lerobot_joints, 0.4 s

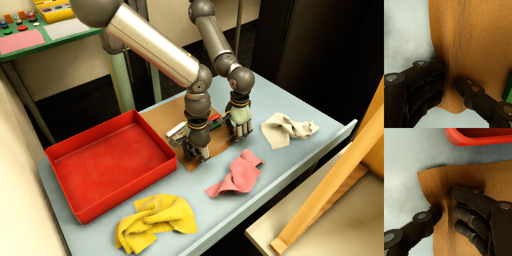R joints 70 9 -124 62 -49 -2 -32, 525 -98 19, 0 -1 -100, -100 -1 0, 12, tips 0 -16 145, 23 13 147, 0 13 147, -23 14 147. L joints 15 -8 -19 66 16 -82 5, 527 74 19, 1 0 -100, -100 -1 -1, 12, tips 0 17 145, 23 -12 147, 0 -12 147, -23 -14 146. Torso joints 917. Base. Camera 974 -440 714, -58 41 -70, 60 80 -2
{"right_j1.pos": 70.2, "right_j2.pos": 8.7, "right_j3.pos": -124.2, "right_j4.pos": 61.7, "right_j5.pos": -48.8, "right_j6.pos": -1.8, "right_j7.pos": -31.7, "right_grip.pos": 9, "right_thumb_x.pos": 0.0, "right_thumb_y.pos": -16.0, "right_thumb_z.pos": 144.9, "right_index_x.pos": 23.0, "right_index_y.pos": 13.2, "right_index_z.pos": 146.8, "right_middle_x.pos": 0.0, "right_middle_y.pos": 13.3, "right_middle_z.pos": 146.9, "right_ring_x.pos": -23.0, "right_ring_y.pos": 14.0, "right_ring_z.pos": 146.9, "left_j1.pos": 15.1, "left_j2.pos": -7.6, "left_j3.pos": -19.3, "left_j4.pos": 66.2, "left_j5.pos": 15.9, "left_j6.pos": -82.0, "left_j7.pos": 5.4, "left_grip.pos": 9, "left_thumb_x.pos": 0.0, "left_thumb_y.pos": 17.4, "left_thumb_z.pos": 144.6, "left_index_x.pos": 23.0, "left_index_y.pos": -12.1, "left_index_z.pos": 146.7, "left_middle_x.pos": 0.0, "left_middle_y.pos": -11.9, "left_middle_z.pos": 146.7, "left_ring_x.pos": -23.0, "left_ring_y.pos": -13.7, "left_ring_z.pos": 146.4, "t1.pos": 916.5, "forward.pos": 0.0, "left.pos": 0.0, "turn_left.pos": 0.0}

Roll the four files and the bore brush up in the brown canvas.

{"right_j1.pos": 69.2, "right_j2.pos": 9.4, "right_j3.pos": -122.2, "right_j4.pos": 61.9, "right_j5.pos": -49.9, "right_j6.pos": -3.2, "right_j7.pos": -32.9, "right_grip.pos": 0, "right_thumb_x.pos": 0.0, "right_thumb_y.pos": -8.2, "right_thumb_z.pos": 144.8, "right_index_x.pos": 23.0, "right_index_y.pos": 3.9, "right_index_z.pos": 146.9, "right_middle_x.pos": 0.0, "right_middle_y.pos": 4.1, "right_middle_z.pos": 147.0, "right_ring_x.pos": -23.0, "right_ring_y.pos": 4.9, "right_ring_z.pos": 147.0, "left_j1.pos": 14.7, "left_j2.pos": -7.5, "left_j3.pos": -19.5, "left_j4.pos": 66.5, "left_j5.pos": 16.0, "left_j6.pos": -82.2, "left_j7.pos": 5.4, "left_grip.pos": 0, "left_thumb_x.pos": 0.0, "left_thumb_y.pos": 11.3, "left_thumb_z.pos": 144.6, "left_index_x.pos": 23.0, "left_index_y.pos": -4.2, "left_index_z.pos": 146.6, "left_middle_x.pos": 0.0, "left_middle_y.pos": -4.1, "left_middle_z.pos": 146.7, "left_ring_x.pos": -23.0, "left_ring_y.pos": -5.8, "left_ring_z.pos": 146.4, "t1.pos": 916.2, "forward.pos": 0.0, "left.pos": 0.0, "turn_left.pos": 0.0}
